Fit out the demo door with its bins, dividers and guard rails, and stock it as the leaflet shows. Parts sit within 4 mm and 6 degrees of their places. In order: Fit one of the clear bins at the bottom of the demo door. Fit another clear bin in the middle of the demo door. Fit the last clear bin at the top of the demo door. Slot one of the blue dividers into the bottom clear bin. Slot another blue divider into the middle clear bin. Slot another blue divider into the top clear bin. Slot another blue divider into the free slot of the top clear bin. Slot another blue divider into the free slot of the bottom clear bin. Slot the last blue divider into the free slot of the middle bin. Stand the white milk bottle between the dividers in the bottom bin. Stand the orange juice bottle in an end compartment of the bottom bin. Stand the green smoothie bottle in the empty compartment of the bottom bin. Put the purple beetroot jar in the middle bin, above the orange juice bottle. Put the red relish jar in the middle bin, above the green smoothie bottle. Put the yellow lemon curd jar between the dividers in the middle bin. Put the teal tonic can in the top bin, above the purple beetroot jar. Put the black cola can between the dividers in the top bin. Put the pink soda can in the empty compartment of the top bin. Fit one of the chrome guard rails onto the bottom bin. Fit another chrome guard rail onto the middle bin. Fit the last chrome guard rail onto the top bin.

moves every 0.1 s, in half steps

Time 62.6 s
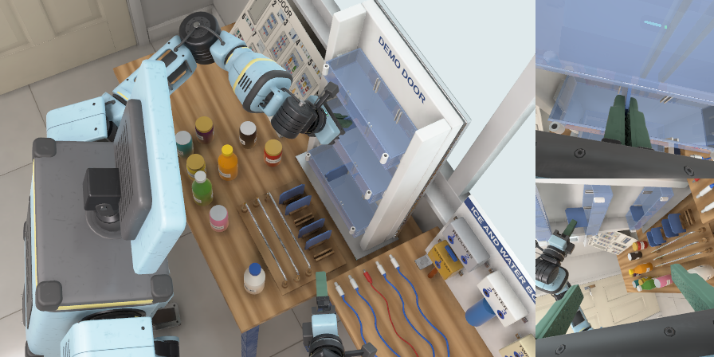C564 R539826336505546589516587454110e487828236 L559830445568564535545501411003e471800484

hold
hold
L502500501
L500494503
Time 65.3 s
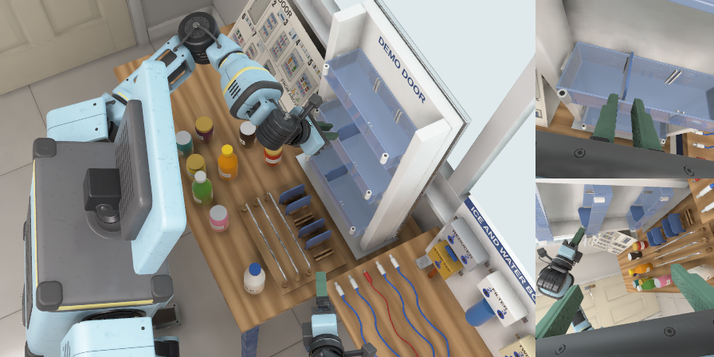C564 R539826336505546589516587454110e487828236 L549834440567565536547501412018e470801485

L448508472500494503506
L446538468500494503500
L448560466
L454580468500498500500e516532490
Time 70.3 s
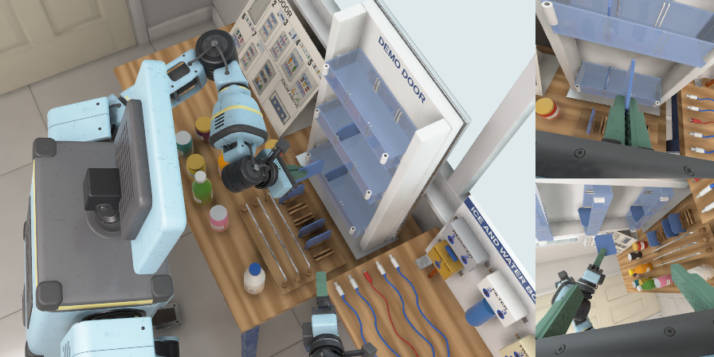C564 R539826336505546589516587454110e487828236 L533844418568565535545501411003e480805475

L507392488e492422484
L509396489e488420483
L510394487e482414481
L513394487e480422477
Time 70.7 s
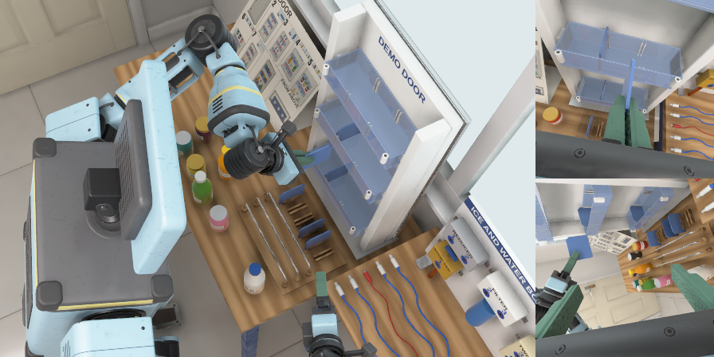C564 R539826336505546589516587454110e487828236 L534823416567565535545502411003e477787471

L516394490e485440478
L519396492e488454480
L524394496e493460474
L531394496e492460471
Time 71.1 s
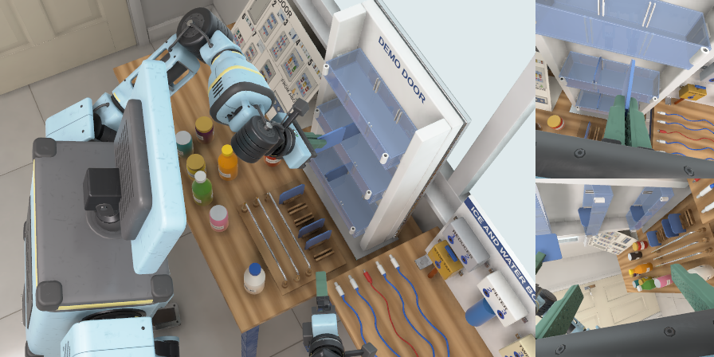C564 R539826336505546589516587454110e487828236 L540797414567565535546502411003e474776466

L540402501e495464468
L549414506e500472467
L557428512e503478467
L567454522
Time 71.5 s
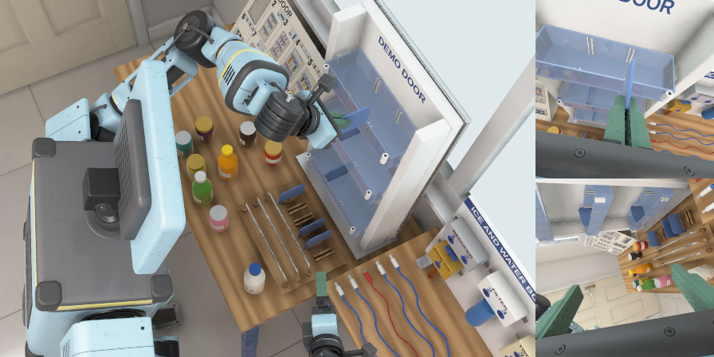C564 R539826336505546589516587454110e487828236 L551779416567565535546502411003e474769459

L574476528
L575490534
L571504536
L554514528
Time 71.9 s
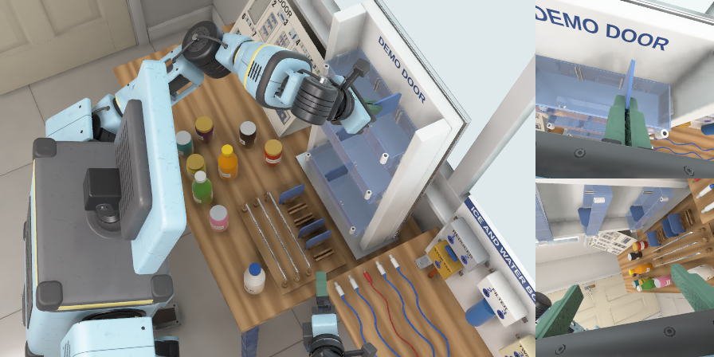C564 R539826336505546589516587454110e487828236 L567778423567565535546501411003e478771454

L536518519
L517512508
hold
hold
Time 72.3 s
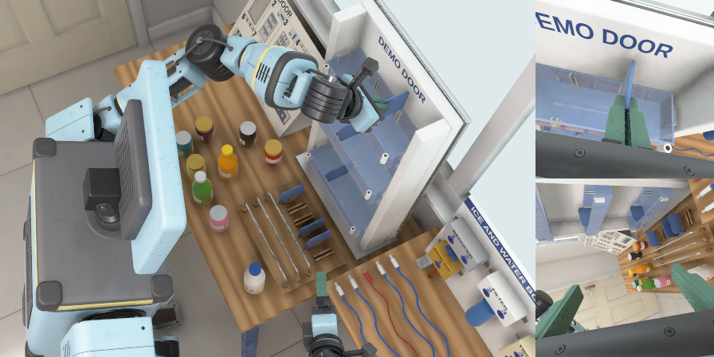C564 R539826336505546589516587454110e487828236 L570780424567565535545501411003e480773453

L500506500
L500512500
L500518500e494502511
L500520500
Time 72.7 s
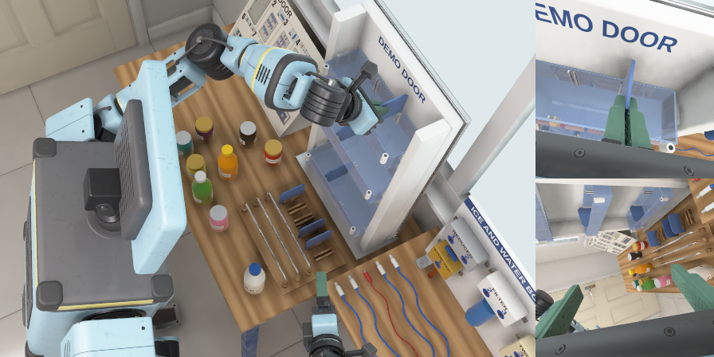C564 R539826336505546589516587454110e487828236 L570783424567565535545501411003e480774454

L499512502
hold
L500500500
hold
L500504500
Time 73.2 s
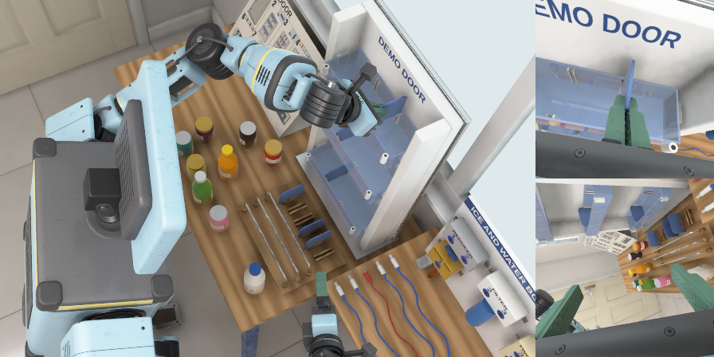C564 R539826336505546589516587454110e487828236 L570785424567565535545501411003e480774455

L500520500
L500538500
L500544500
L500542500499500502500
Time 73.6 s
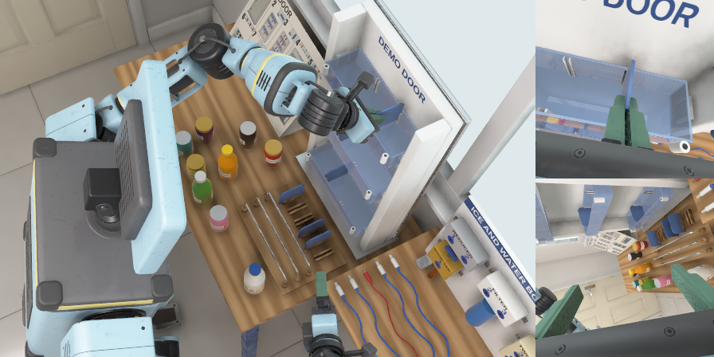C564 R539826336505546589516587454110e487828236 L570791424567565535545501411003e480778457

L500526500
L500510500500500500515
hold
hold
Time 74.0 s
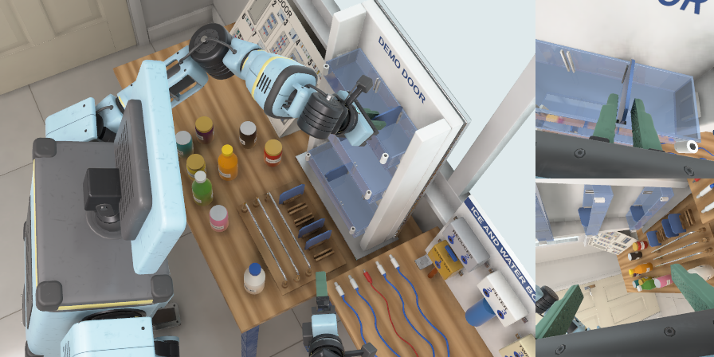C564 R539826336505546589516587454110e487828236 L570795424567565535546501411018e481779459

hold
hold
hold
hold
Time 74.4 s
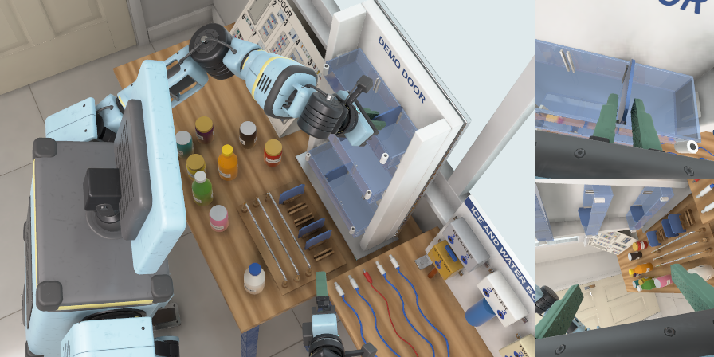C564 R539826336505546589516587454110e487828236 L570795424567565535546501411018e481779459

hold
hold
hold
hold
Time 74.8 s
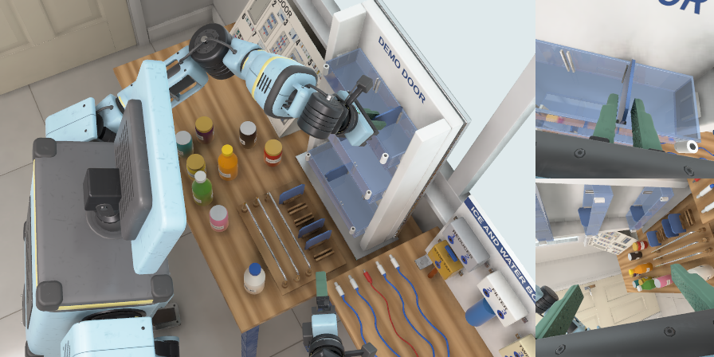C564 R539826336505546589516587454110e487828236 L570795424567565535546501411018e481779459

hold
hold
L483484492
L465468483
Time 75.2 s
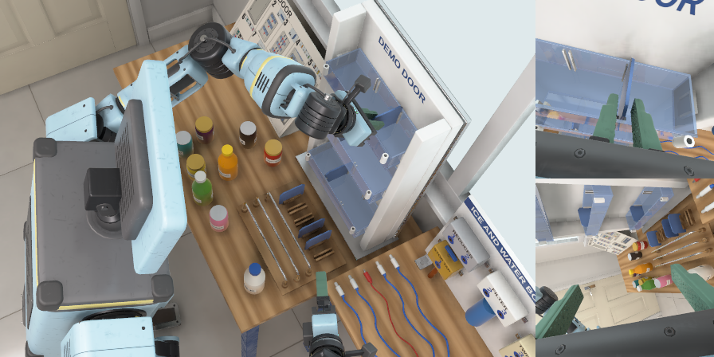C564 R539826336505546589516587454110e487828236 L568792423567565535545501411018e480779459

L455462480e484474500
L452470477499502502500e482474504
L449490480499504504500
L444512487499506504506
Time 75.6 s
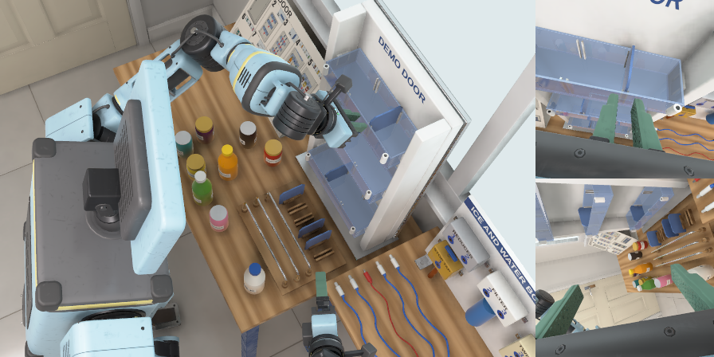C564 R539826336505546589516587454110e487828236 L557788419567566534543502410018e477774460

L439538490499506504500
L435562492499506504500
L441580497499504504500e486524543
L446592503
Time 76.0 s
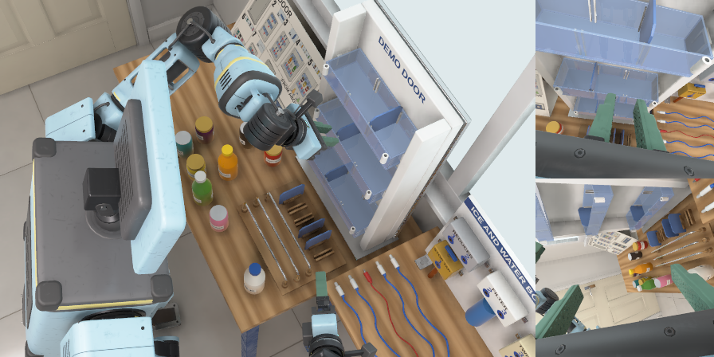C564 R539826336505546589516587454110e487828236 L543802418567568531540502408024e474778469

L454600507
L463600509
L467600510e499540527
Re502502501 L470602512e499540524
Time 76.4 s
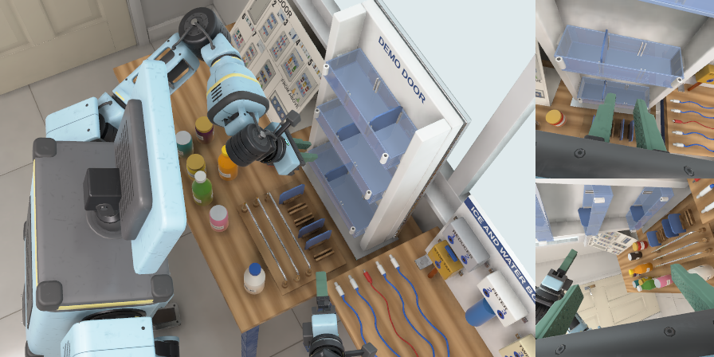C564 R539826336505546589516587454110e487828236 L534825420567568531540502408024e473787476

L472604513e501546521
L474602513e502550520
L476606514500498500500e505554517
L479604514500496497500e507556511
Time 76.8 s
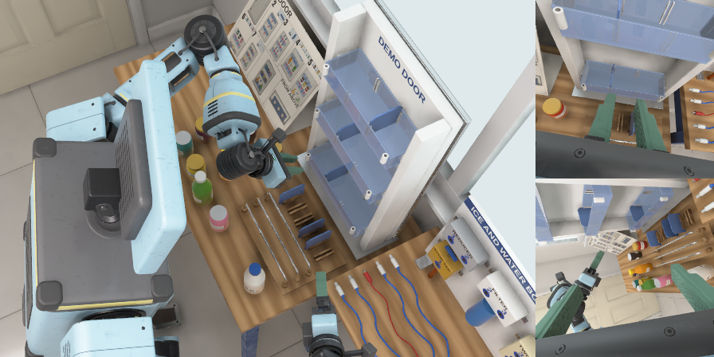C564 R539826336505546589516587454110e487829236 L529848423567568531541502409024e474798480

L482602514e504554511
L482606516501498498500e504558508
L484604518501498498500e503560505
L485606516e501560506
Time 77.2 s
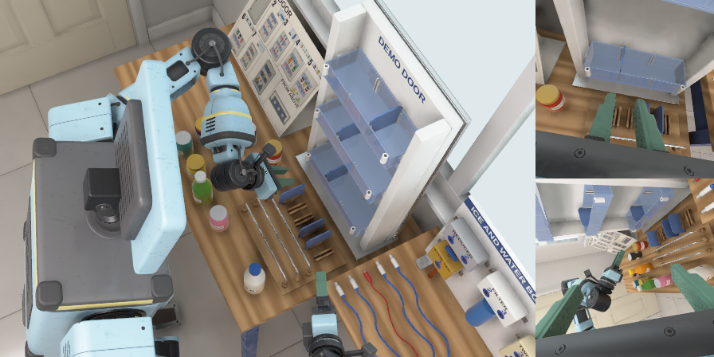C564 R539826336505546589516587454110e487829236 L525868426567566532542501409024e475811482

L486606517501498498500e500562500
L488604518500496497500e500562497
L488606516e498562496
L489604514501498498500e498560493
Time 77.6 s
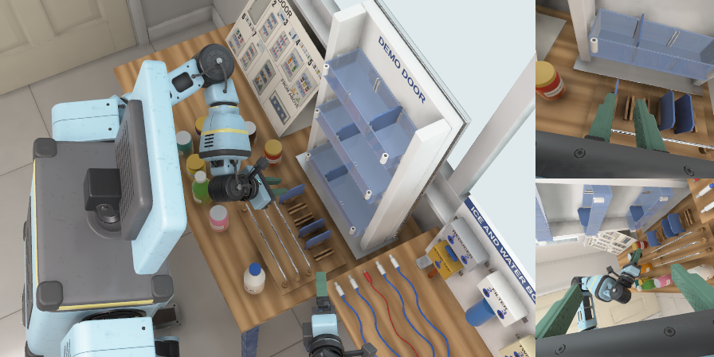C564 R539826336505546589516587454110e487829236 L522894430568565534544501410024e475825482

L492584514501498498500e496548492
L494566511e497538495
L496536505e498520496
hold
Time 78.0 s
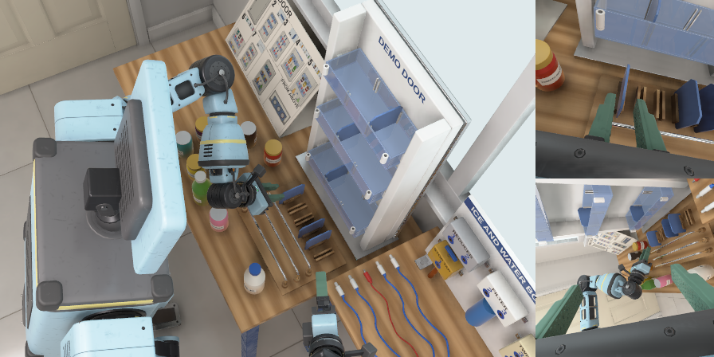C564 R539826336505546589516587454110e487829236 L521906432568565535545501411024e474833480

hold
L500502500
L502502501
L509514505
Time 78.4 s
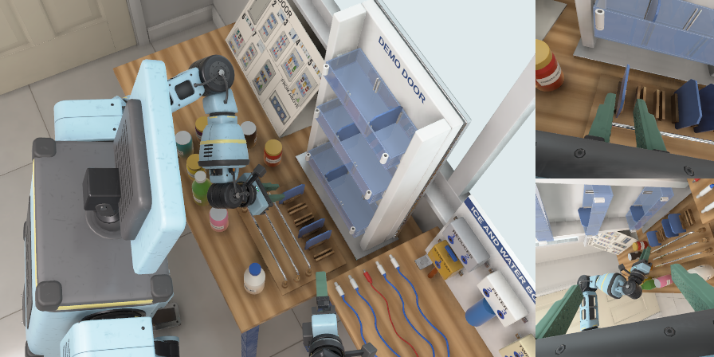C564 R539826336505546589516587454110e487828236 L521907432568565534545501411024e474833480

L514528508
L518536509
L520538511
L520536511e505514491
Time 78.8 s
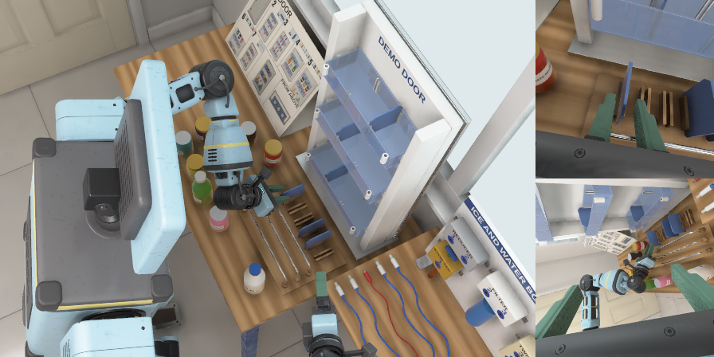C564 R539826336505546589516587454110e487828236 L525915434568565535545501411024e474837479

L517532508e505510491
L510518503
hold
hold
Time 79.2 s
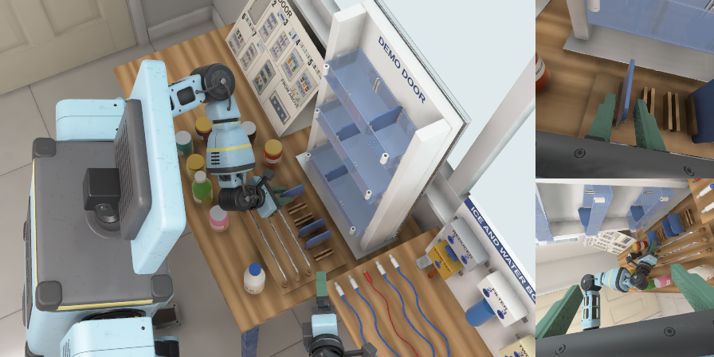C564 R539826336505546589516587454110e487828236 L527918435568565534545501411024e474838478

L500498500500500500476
hold
hold
hold
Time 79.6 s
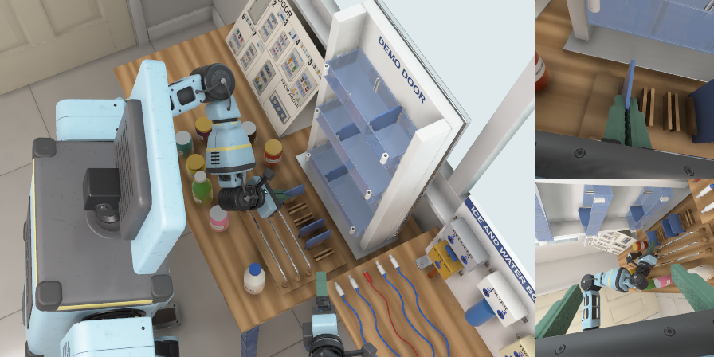C564 R539826336505546589516587454110e487828236 L527918435568565534545501411003e474838478

hold
hold
L500482500
L500460500
L500442497e500464513
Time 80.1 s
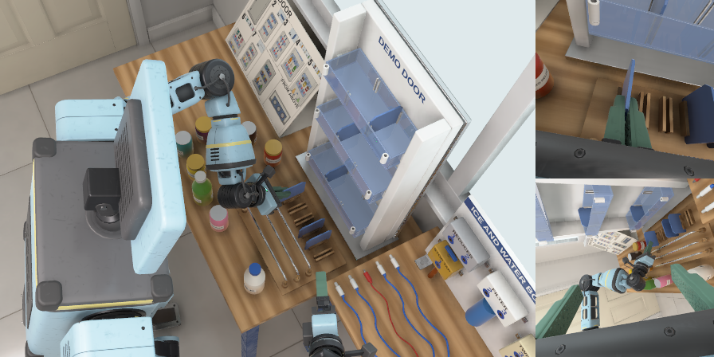C564 R539826336505546589516587454110e487828236 L527912435568565534545501411003e474836479

L498430496e502456514
L498412496e498450516
L496400492e496446515
L496394489e496442512
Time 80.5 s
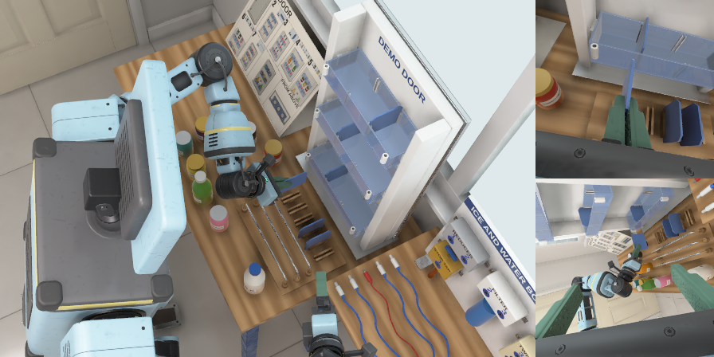C564 R539826336505546589516587454110e487828236 L526895434568565534545501411003e473825483

L496394489e495442509
L497394490e495442506
L497394490e495440503
L497396490e493442502
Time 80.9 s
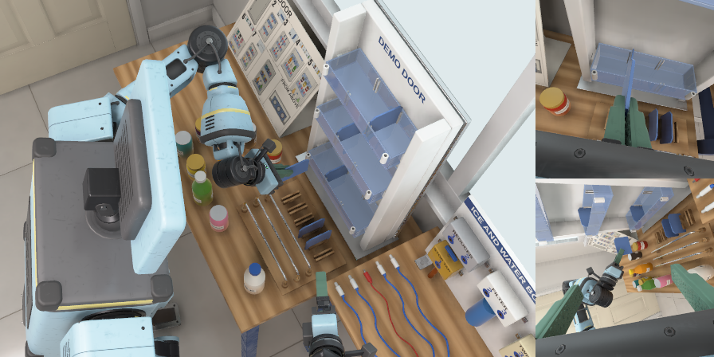C564 R539826336505546589516587454110e487828236 L526868431568565535545501411003e472812484

L499392492e490442503
L499394492e489442501
L499392492e488442496
L502392494e485442496
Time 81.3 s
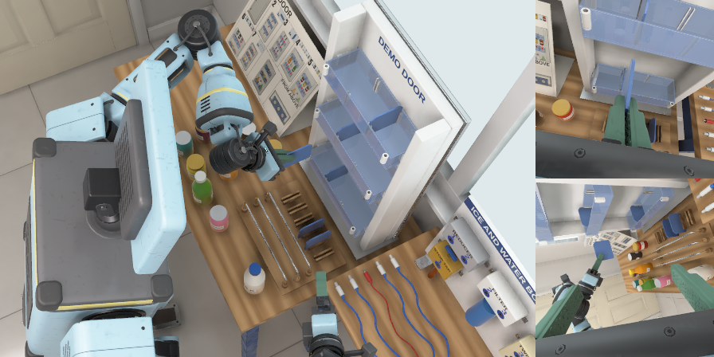C564 R539826336505546589516587454110e487828236 L525844429568565535545501411003e470799485

L505396494e485446496
L505396494e488450493
Re502500501 L505392497e485450490
L508394499e485454490
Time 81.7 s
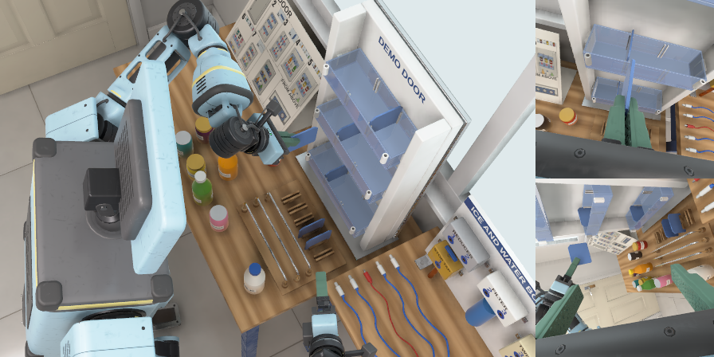C564 R539826336505546589516587454110e487829236 L527821428567565535545501411003e466787483

L512392502e486454486
L516396502e488456483
L521394506e488458483
L527398511e491464483
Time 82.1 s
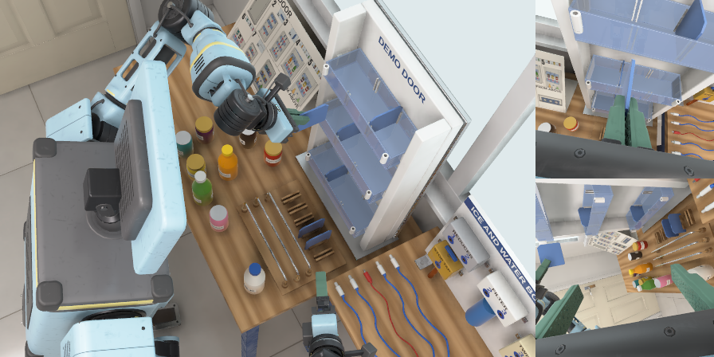C564 R539826336505546589516587454110e487829236 L530800429567565535545501411003e463777480

L535400517e495468481
L544414525e501476480
L554432532e506482479
L564454538
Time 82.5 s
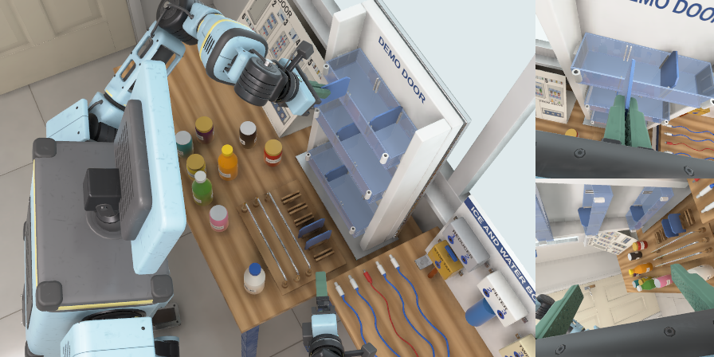C564 R539826336505546589516587454110e487829236 L541780435567566535545501411003e463772476

L570470540
L575490541
L571502539
L554514528
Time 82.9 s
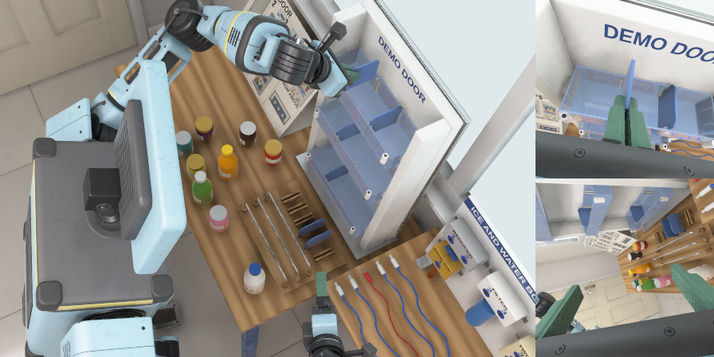C564 R539826336505546589516587454110e487829236 L557778444567566535545501411003e468774473

L533518516e507506498
L515510507e504502498
L503502502
hold
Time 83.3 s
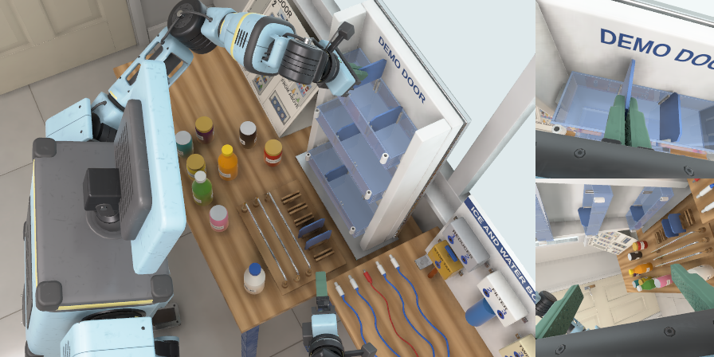C564 R539826336505546589516587454110e487829236 L560780445567565535545501411003e469775472

hold
L498506499
L497512500
L497518500499500502500
L499520502
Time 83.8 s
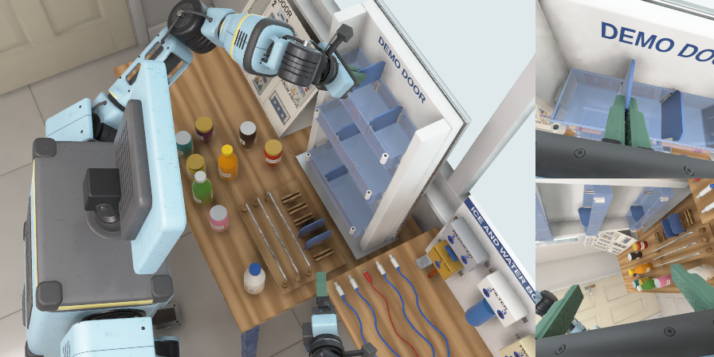C564 R539826336505546589516587454110e487829236 L560783445567566535545501411003e469776473

L500514500
hold
hold
hold
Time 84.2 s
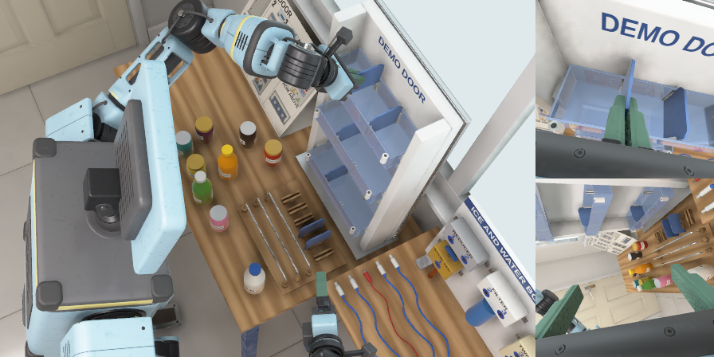C564 R539826336505546589516587454110e487829236 L560785445567566534545501411003e469777474

L500520500
L500540500
L500546500500498500500e497514513
L500540500
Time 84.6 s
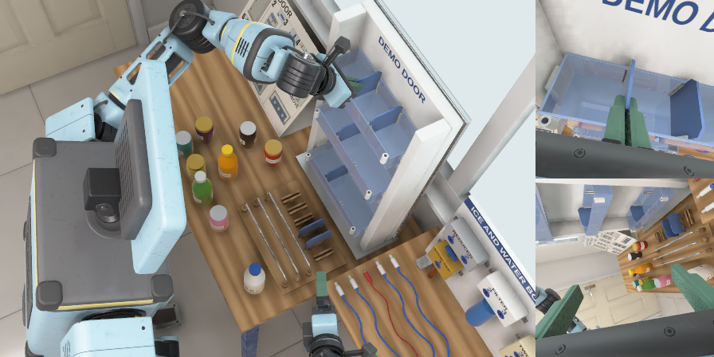C564 R539826336505546589516587454110e487828236 L560792445567566535546501411003e469779476

L500524500
L500512500500500500515
hold
hold
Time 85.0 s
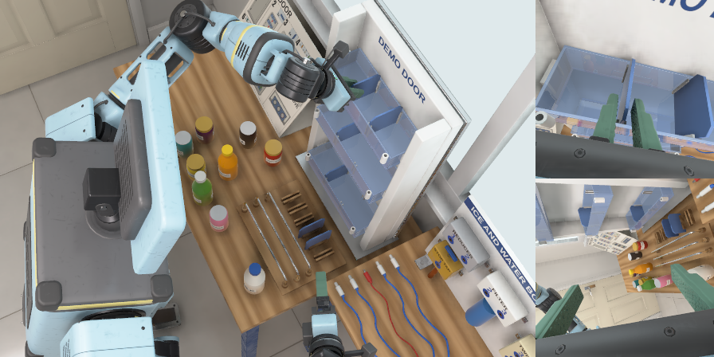C564 R539826336505546589516587454110e487828236 L560795445567566535546501411018e469781477

hold
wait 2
R499516520492500497460 L482484491
R501534541486502492460 L465468483
R501548560480504487460 L454460481497502500500
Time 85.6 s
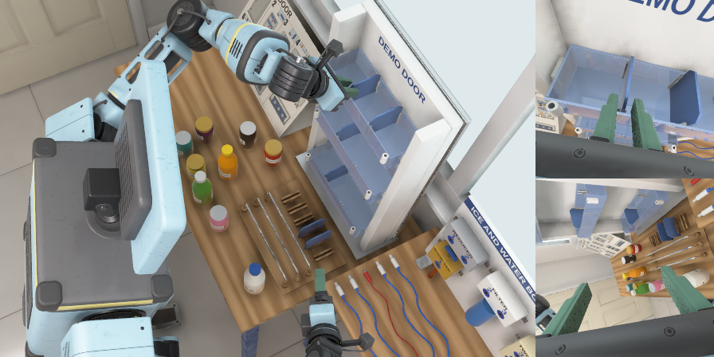C564 R539831342508552585519583447080e490829239 L555790443567566535546501411018e468779477

R500560571475504483460 L448460482494504501500
R499564576474504482471 L435468495492508501500
R500566574474504482500e548500556 L420478508486512502500e444500548
R500566571474504482500 L410490523483514502500e430514562
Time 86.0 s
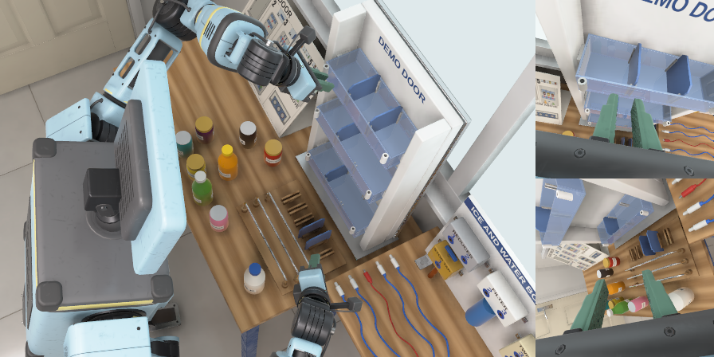C564 R540844357516565575527570434044e500830250 L542784442568568527541495409018e460777483

R500570571473504479500 L404500534480516502500e424530567
R499572568475502477500 L405514542482516504500e416546571
R502570565476502476500 L407520549483516502500e409554566
R503574561476502476500 L412526553483516502500e404562560
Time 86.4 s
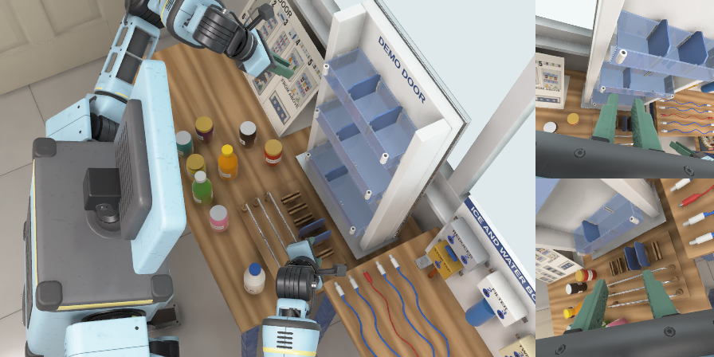C564 R540862374531575559536548420044e509833266 L518787452570571507528481406018e441786498

R501578560476502476480 L415532555484516500500e397564549
R502578558477502474500 L420536559486514502500
R502580555478500473500 L422540563486514502500
R501582550478500473500 L425542563486516502500
